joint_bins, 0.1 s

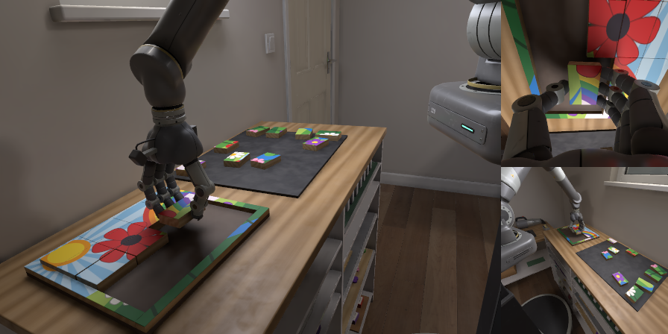R joints -15 47 -19 94 6 48 3, 659 11 70, 3 -2 -100, 89 -45 4, 48, tips 0 -38 176, 30 33 178, 0 34 178, -30 34 178. Torso joints 844. Base. Camera 448 625 385, 10 -93 -36, -99 -7 -8

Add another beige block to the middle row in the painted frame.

129 128 129 128 129 127 127 55 128 128 128 128 128 128 128 128 128 128 128 128 128 128 128 128
